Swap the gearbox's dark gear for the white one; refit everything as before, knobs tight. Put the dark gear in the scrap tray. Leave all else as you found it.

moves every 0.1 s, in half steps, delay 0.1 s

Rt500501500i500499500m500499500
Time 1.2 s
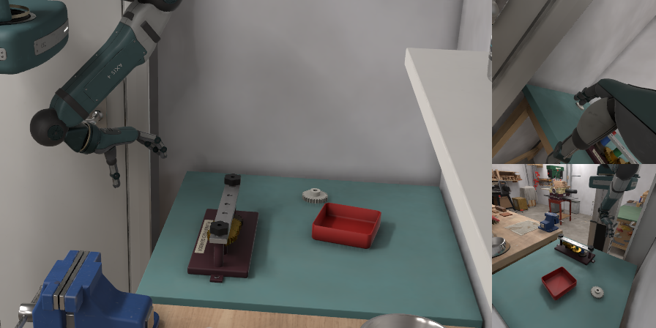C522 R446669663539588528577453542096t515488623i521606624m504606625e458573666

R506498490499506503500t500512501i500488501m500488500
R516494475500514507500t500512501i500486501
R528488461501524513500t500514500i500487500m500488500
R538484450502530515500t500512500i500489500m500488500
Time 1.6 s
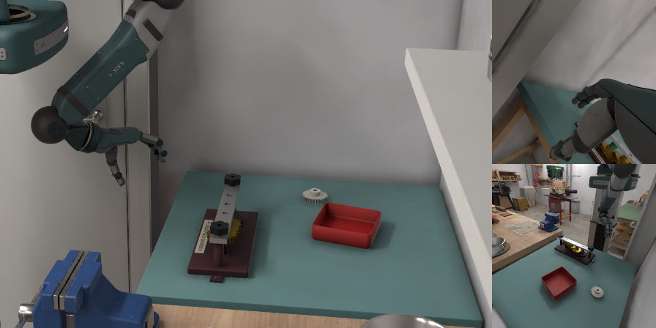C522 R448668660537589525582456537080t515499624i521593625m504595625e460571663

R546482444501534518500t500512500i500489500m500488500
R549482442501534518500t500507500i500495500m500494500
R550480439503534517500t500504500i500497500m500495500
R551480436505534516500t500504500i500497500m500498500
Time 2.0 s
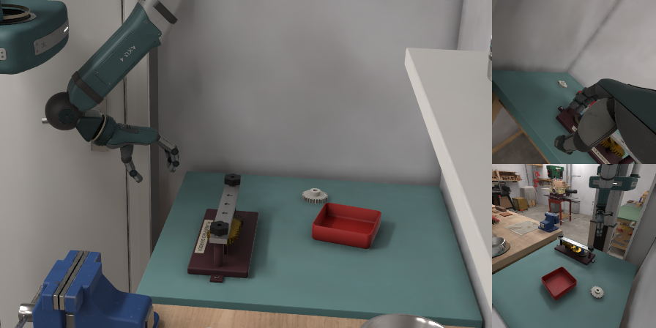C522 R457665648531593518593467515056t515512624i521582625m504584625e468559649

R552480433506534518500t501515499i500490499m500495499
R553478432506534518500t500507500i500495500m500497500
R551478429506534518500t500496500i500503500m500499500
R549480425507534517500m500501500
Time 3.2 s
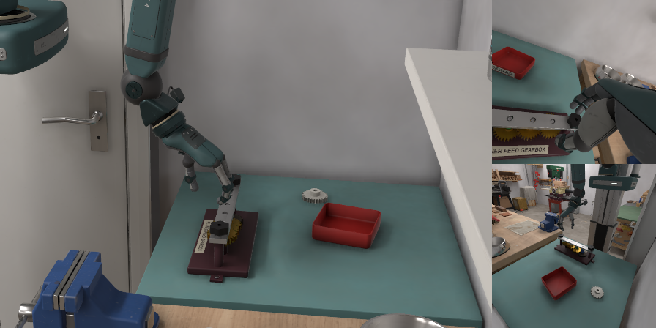C522 R488655600510597522582505443052t515513624i521580625m504580625e461516602

R519504450505516509500
R507502475
hold
hold
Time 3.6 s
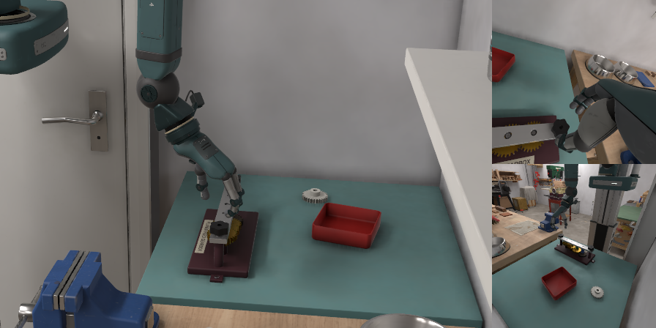C522 R492655592507597525576511436052t515513624i521580625m504580625e458514596

R500504500t500502500i500499500m500499500
R501518502t500505500i500495500m500495500
R501532502t500505500
R501540502t500505500i500495500m500495500
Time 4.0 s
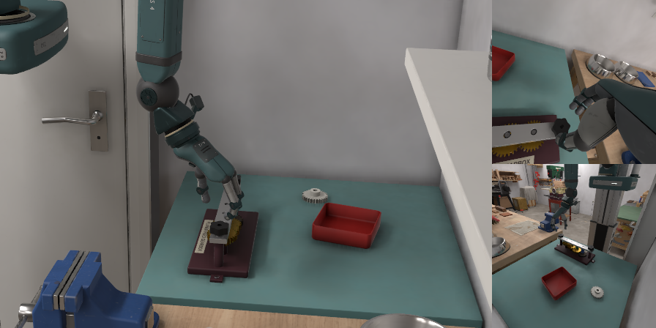C522 R492658592507597525576511436046t515516624i521577625m504577625e459516596

R502542503500498500500t500504500i500495500m500495500
R502538503t500504500i500495500m500495500
R501532502t500503500i500496500m500495500
R500520500t500504500i500495500m499500500
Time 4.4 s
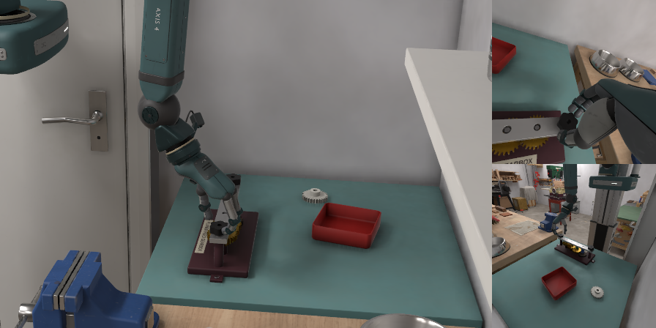C522 R492666592507597525577511437035t516521624i521571625m504571625e463524595

R498508501t500504500i500501500m500501500
Rt499501500
Rt500510498i500492498m500495499
Rt502521494i499482496m500490498
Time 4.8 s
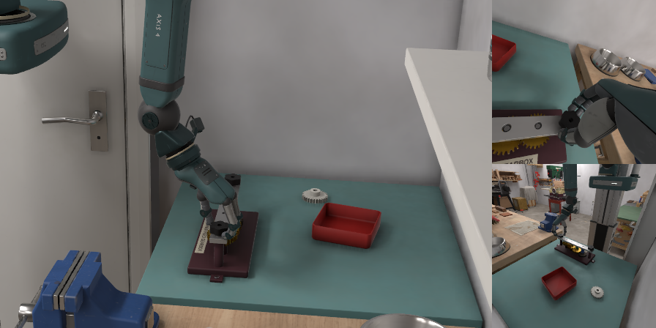C522 R492668592507597525577511437033t515523624i521572625m504572625e464527595

Rt503530489i499477493m500487496
Ri499479493m501489496
Rt503530489i499479493m501488496
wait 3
R500500500500498500500
R501500502495488503500
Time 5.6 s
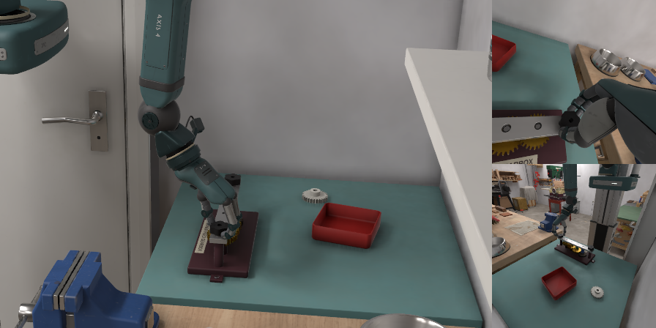C522 R492668592507597525577510437029t516525624i521568625m504570625e464527595

R501500502489478509500
R502500503485472511500
R503500505484468512500
R503500505483466510500
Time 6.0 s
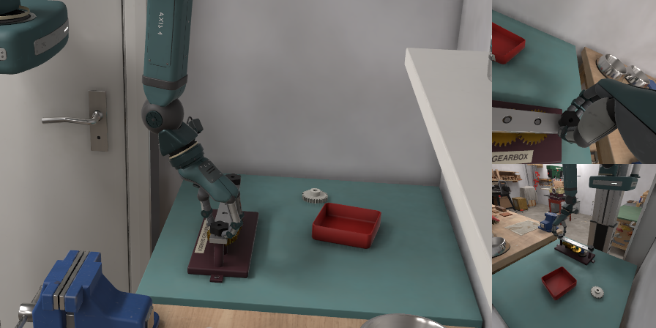C522 R492668592500598518584510447028t517525624i521568625m504569625e464526596

R500500504483466510500
R500500504483466507500
R500500504482466506500
R500500504482466506500t500530489
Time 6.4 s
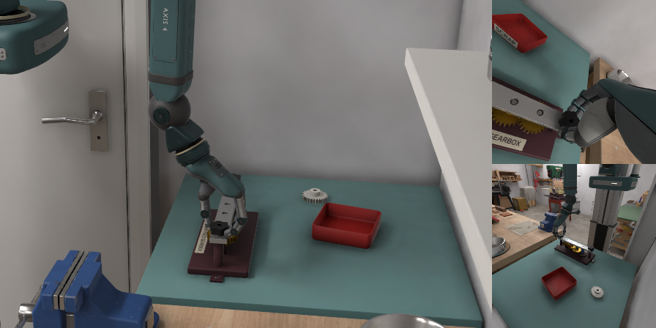C522 R492668593491599505594510467028t517525624i521568625m504569625e464525598

R500502504482466506500
R499502505481466504500
R498502504480468502500
R497502502482470501500
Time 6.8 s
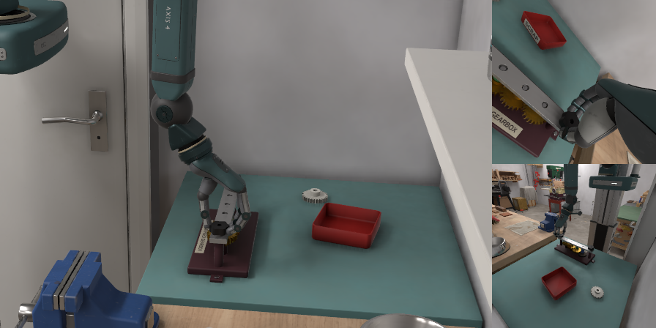C522 R492668593489599489599510490028t515525624i521568625m504569626e464524600

R498502501484472500500
R498502501489482502500
hold
hold
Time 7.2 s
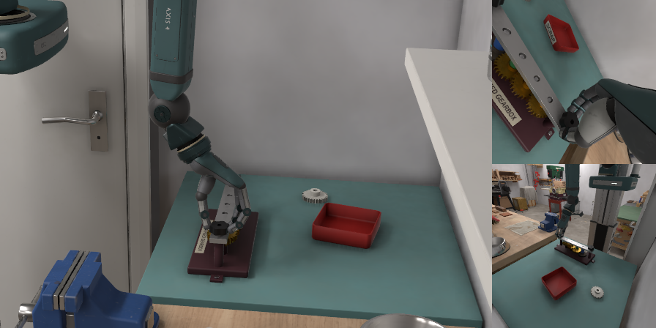C522 R492668593492597476599510508028t515525624i521568625m504569626e465525601

R511506480503512498500t502523493i499484496m500491497
R523510464509522495500t501508498i500495499m500497499
R534508462510524494500t499500500i500502500m500502500
R545506465509520492500t496500499i499504500m500508501
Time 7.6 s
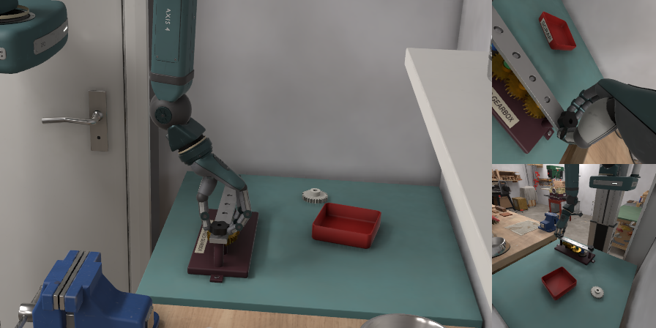C522 R493668592491597479600509501030t518521625i522567625m504565624e465526599

R546502483509518492500t499502499i500508500m500509501
R539498503509516492500t503501499i500507500m500507500
R528496512509514492500t507503500i500505501m500504500
R518498515510514494500t514505501
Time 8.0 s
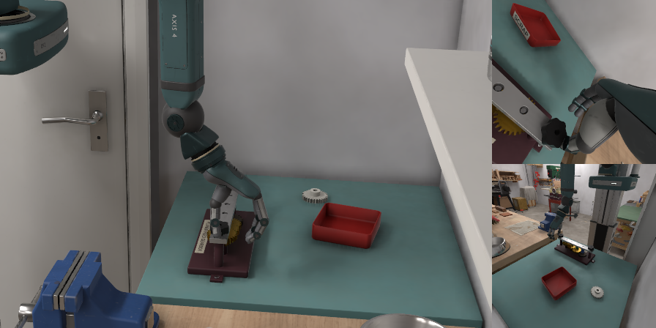C522 R501669588494599487599505489046t504513623i521573625m504575625e465528598

R506500518512516493500t519504502
R493502520512516493500t520499502
R479502516512518493500t516493502
R473502509510518494500t509490502
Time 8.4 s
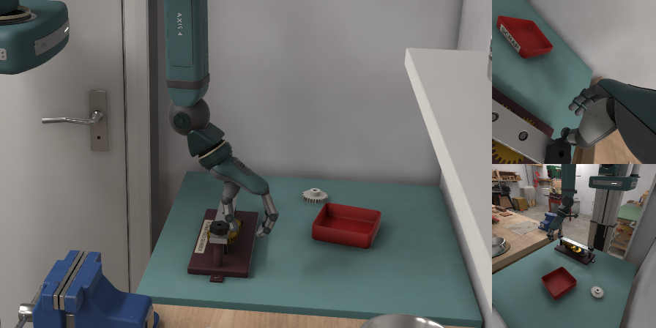C522 R504668592497600495598502480035t516527623i521576626m504576625e466527600

R471502503507512496500t502490501
R475500501503506498500t499492501
R476500495500504500500t498494500
R480500486500506500500t496496500
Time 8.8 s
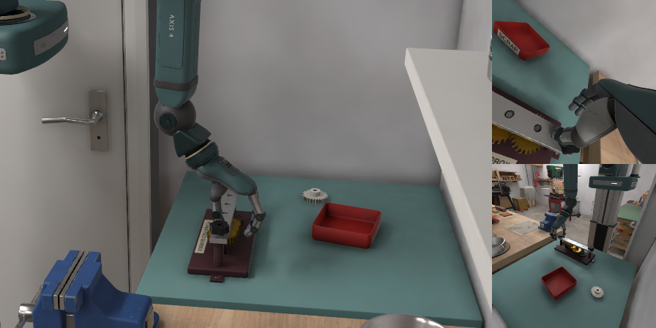C522 R499669594500600500596500472045t525516625i521576626m504576625e465528600

R485500478500506500500t494500500
R494500473500506500500t493502500
R503498473500506500500t491504500
R512498472t490507499
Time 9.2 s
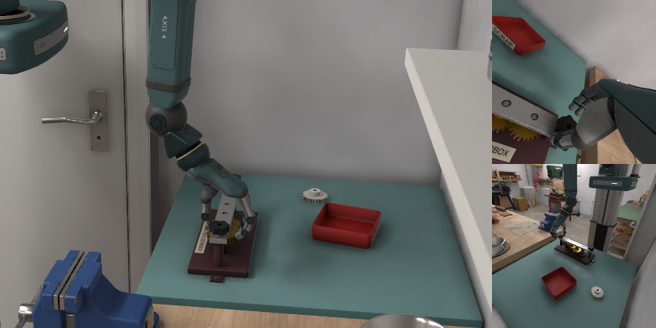C522 R495669590500600500595500468051t523510625i521576626m504576625e464528597

R522498478499502498500t491510499
R529500486t495513499
R530500496t500514499
R529498506500496500500t505514499
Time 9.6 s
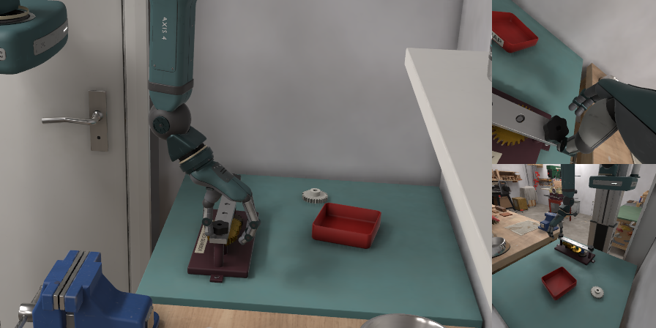C522 R498669586500600500594500466051t508510624i521576626m504576625e464528595

R525498516500496500500t510512500
R519500521500494500500t512507501
R505500525500494500500t514501501
R496500525500496500500t512496502
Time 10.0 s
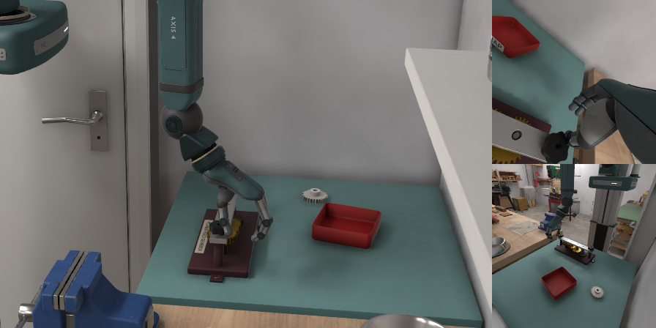C522 R503668589500600500595500470034t508527622i521576626m504576625e465528597

R485502522502498499500t509492502
R479502519500498500500t505489502
R475502512t501487502
R471502503500500500500t497486501
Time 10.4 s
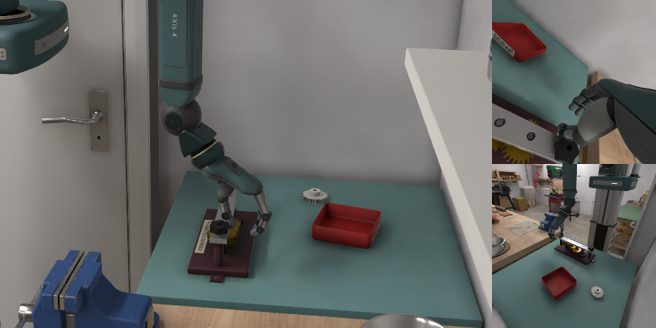C522 R502668593500600500596500472034t523528623i521576626m504576625e465527600

R473502493500504500500t493486501
R478502485500506500500t492489500
R485502478500506500500t490493500
R494500473500506500500t489499500
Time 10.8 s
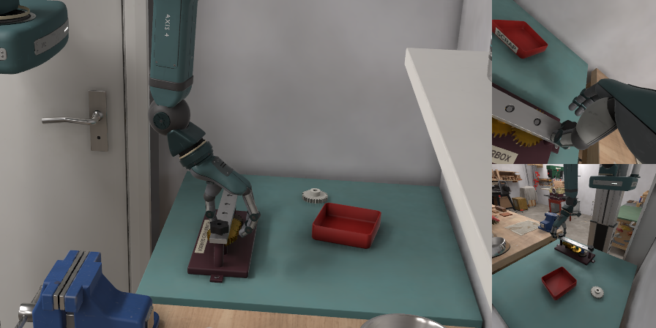C522 R496668592500600500595500470049t523512625i521576626m504576625e465527598

R506500474500504500500t491503500
R514498476500504500500t493506500
R521500484t497508500
R525500490t500510500
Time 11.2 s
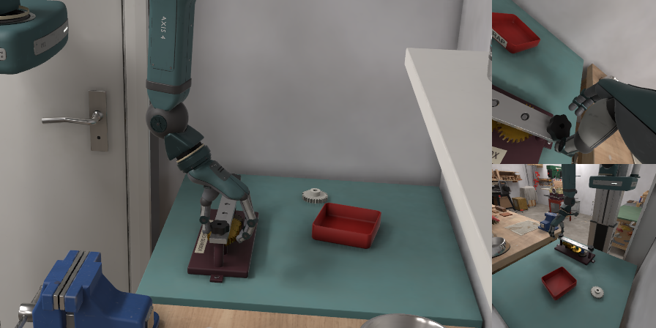C522 R496668587500600500594500466054t511507624i521576626m504576625e464528595

R527498498500498500500t503511500
R526498508500496500500t507512500
R524498518499494498500t511512500
R514500524500494500500t513508500
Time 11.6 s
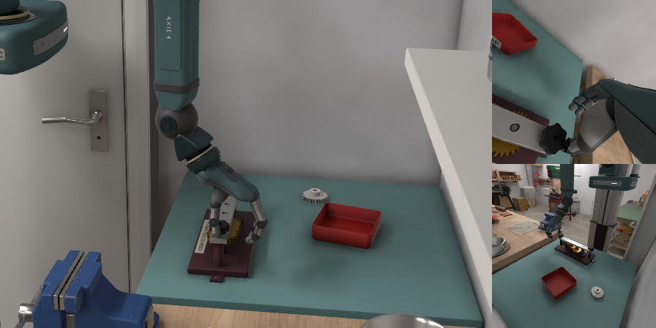C522 R501668586500600500595500467046t504515624i521576626m504576625e464528596

R502502527500496500500t517503501
R492502526500496500500t514496501
R482502522t509492501
R475502517501498502500t504490502
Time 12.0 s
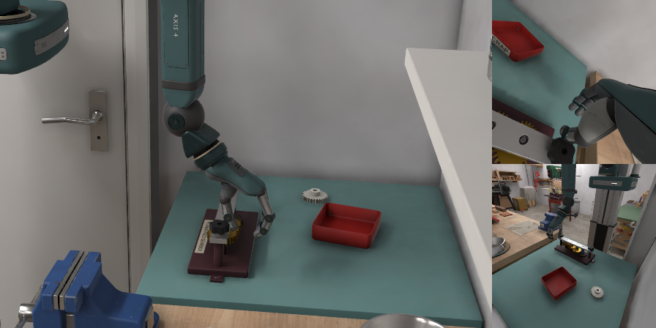C522 R503668592500600499596499472033t518528623i521576626m504576625e465528599

R471502510501500502500t500488502
R470504501500502500500t496488502
R474502492500504500500t494488501
R478502482500506500500t492491500
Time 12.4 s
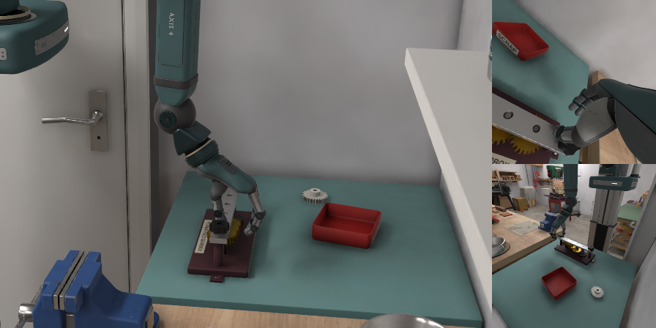C522 R499668594500600500596500472041t526520624i521576626m504576625e465527599

R487500477500506500500t491495500
R495500475500506500500t489500500
R507500475500504500500t489504500
R514500476500504500500t490507499
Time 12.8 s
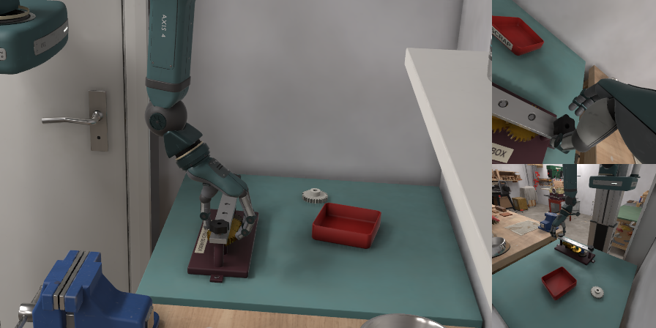C522 R495668590500600500595500468053t520508625i521576626m504576625e464527596

R522500483t494510499
R527500491t498512499
R529498502499496498500t502512500
R525498511t507512500
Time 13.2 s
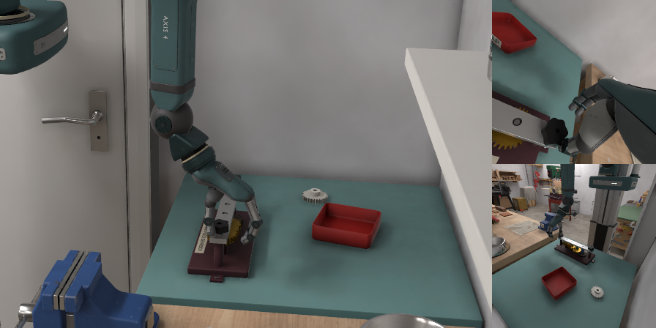C522 R499668586500600500594500466050t506511623i521576626m504576625e464528595

R520500519500494500500t511510501
R512502525500494500500t515506501
R498502529500494500500t513498501
R487502526t509494501
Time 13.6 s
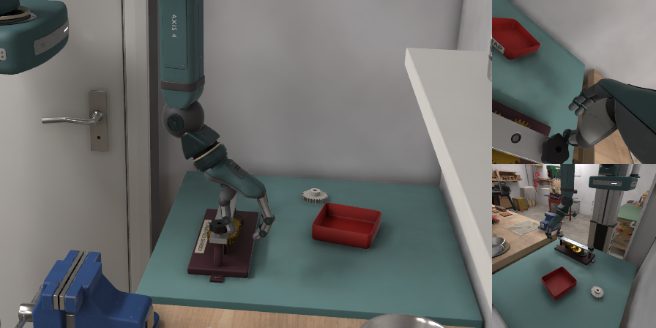C522 R504668589500600500595500470034t511528623i521576626m504576625e465527598

R479502519501498502500t505491502
R476502514t501489502
R474504508t496488502
R472502500500502500500t493489501
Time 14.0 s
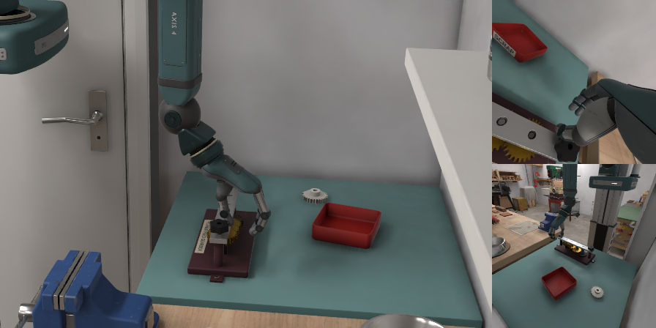C522 R501667593500600500596500472037t525524624i521576626m504576625e465527600

R475502489500504500500t492491500
R481502483500504500500t490496500
Rt491501499
R500500496t493505499
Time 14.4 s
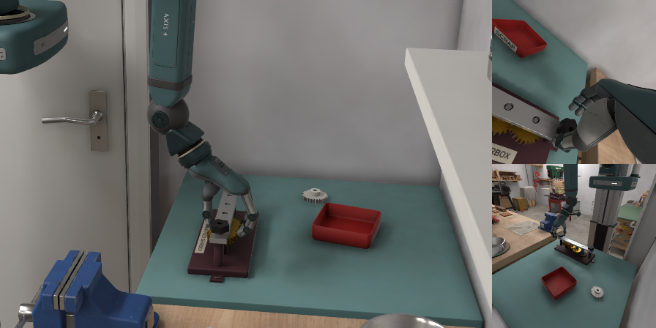C522 R496668592500600500595500470052t518510625i521576626m504576625e465527598

Rt496507499
Rt499508500
R500500500t501509500
R489500504t502510500
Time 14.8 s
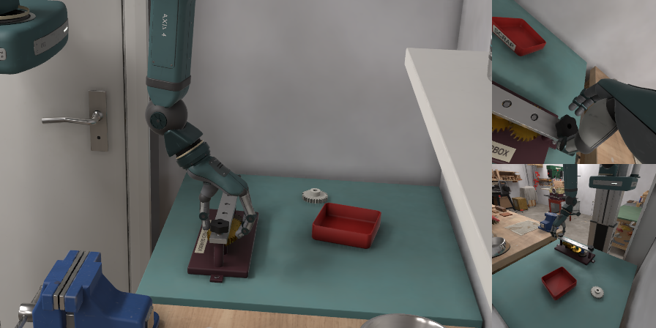C522 R495668591500600500595500469051t511511624i521576626m504576625e464527597

R480500509t503510500
R482500508t503509500
Rt503504500
Rt502498500
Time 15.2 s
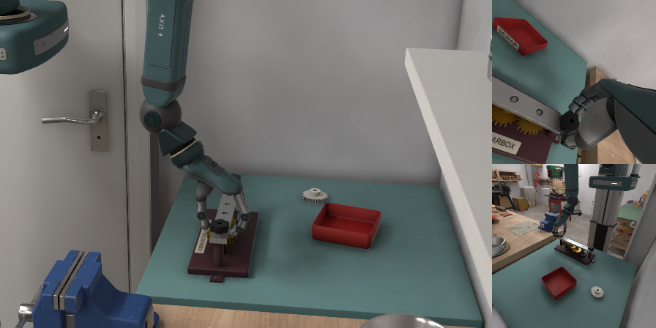C522 R493668592500600500595500470041t513520624i521576626m504576625e465527597

Rt501496500
Rt500504500i500494500m500495500
Rt500504500
Rt500504500i500494500m500495500
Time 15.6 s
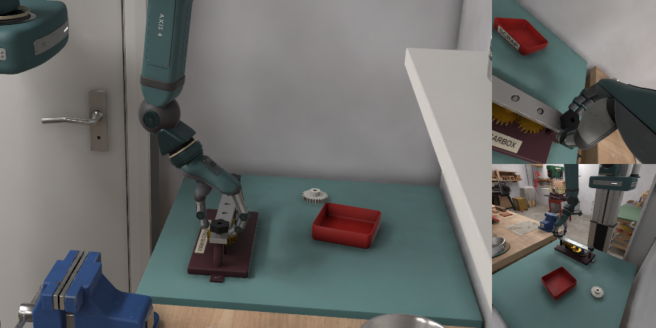C522 R492668593500600500595500470040t515520624i521575626m504575625e465527597

Rt500504500i500494500m500495500
Rt500499500i500499500m500495500
Rm500495500
Rt501506499i500494499m500499500
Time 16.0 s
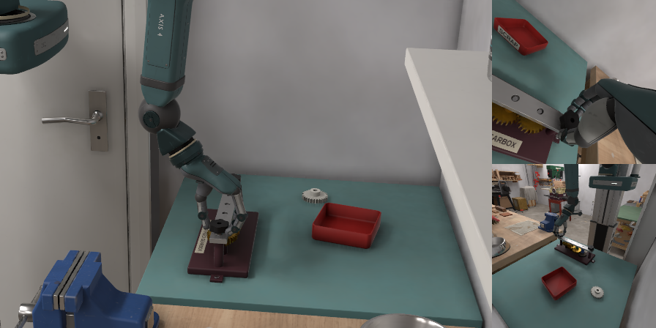C522 R492668592500600500595500470032t515522625i521570626m504569626e465527597

Rt501512498i499491498m500499499
R498498501t501513498i499490498m500498499
R498482501m501496499
R500462500
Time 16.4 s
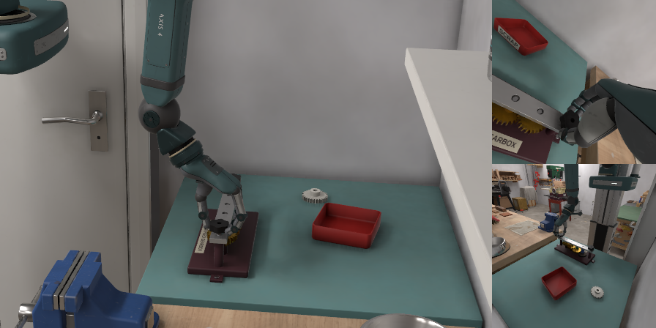C522 R492667593500600500595500470030t515524624i521569626m504569626e465527597

R510440501t501512497i500489497m500496498
R522428506500498500500
R549438513500494500500t501513497
R574458520500490500500t501514497
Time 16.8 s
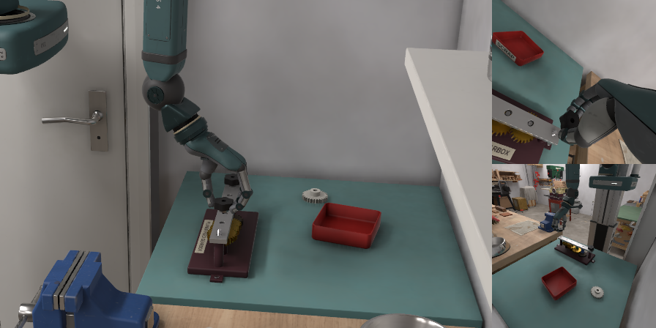C522 R495655593500600500596500471030t515523624i522567626m504568625e460516600

R590486524500488500500
R588516525500490500500t501515497
R572548521500492500500t502516496i499490497m501496499
R553574516500494500500t502517496i499489497
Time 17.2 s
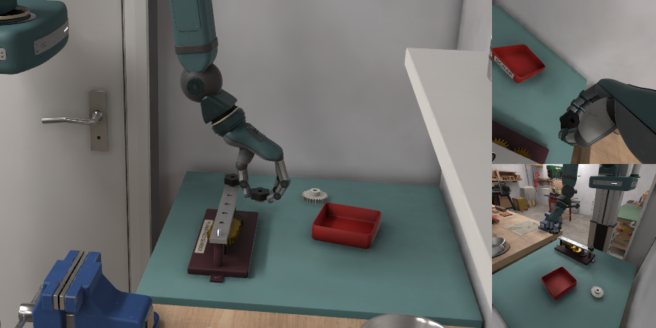C522 R513654598500600500598500478029t515524624i522568626m504568625e461515605

R532590512
R516598504i499488497
R505600501
R500596500499500498500
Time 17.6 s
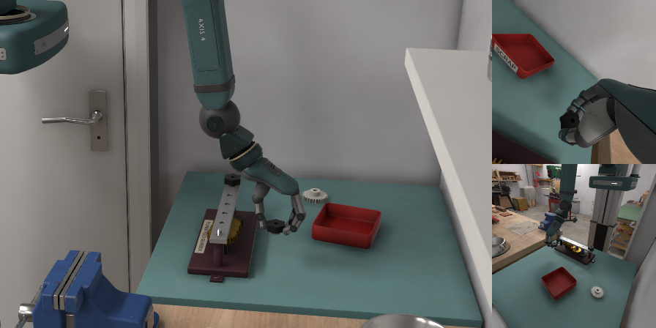C522 R519673600499600500598501480029t515524624i522568626m504568625e468532606

R498580501
R498560501
R500532500
R499512498
